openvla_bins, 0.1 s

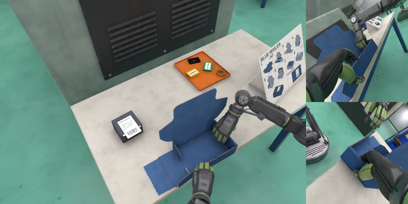R 344 176 1069, 5 63 78, -67 60 -44, 3, tips 16 39 124, 20 60 125, 4 55 125, -12 50 120, -28 56 109. L 214 306 891, 17 23 96, -23 96 -19, 60, tips 15 -10 124, 21 -84 126, 4 -85 125, -12 -85 121, -26 -83 111. Base. Camera 989, -6 -63 -77

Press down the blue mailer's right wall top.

128 128 128 128 127 126 0 128 128 128 128 128 128 128 128 128 128 128 128 128 128 128 128 128 128 128 128 128 159 128 128 128 128 128 128 128 128 128 128 128 128 128 128 128 128 128 128
